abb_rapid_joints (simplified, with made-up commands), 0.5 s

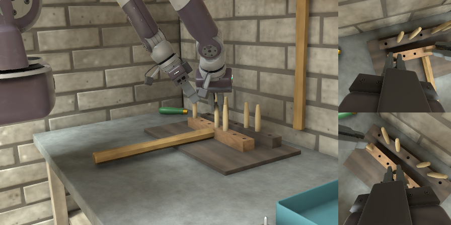R joints -17 67 2 73 -120 -19 95, 623 48 107, 37 41 -84, 74 -67 0, 13. L joints 5 61 4 84 80 16 -105, 631 179 107, 48 -23 -85, -43 -91 0, 12. Torso joints 750. Base. Camera -1 -812 348, 46 85 -23, 87 -49 -5
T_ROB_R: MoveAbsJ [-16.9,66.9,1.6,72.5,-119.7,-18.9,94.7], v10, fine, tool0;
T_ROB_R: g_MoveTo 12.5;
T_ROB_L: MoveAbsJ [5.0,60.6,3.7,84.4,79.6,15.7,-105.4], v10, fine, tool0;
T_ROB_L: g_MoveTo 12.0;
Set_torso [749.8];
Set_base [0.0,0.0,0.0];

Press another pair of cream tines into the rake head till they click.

T_ROB_R: MoveAbsJ [-17.2,65.1,0.7,74.9,-123.4,-18.7,98.2], v20, fine, tool0;
T_ROB_R: g_MoveTo 0.0;
T_ROB_L: MoveAbsJ [4.9,59.1,3.0,86.3,77.3,15.8,-103.1], v20, fine, tool0;
T_ROB_L: g_MoveTo 0.0;
Set_base [0.2,0.0,0.0];
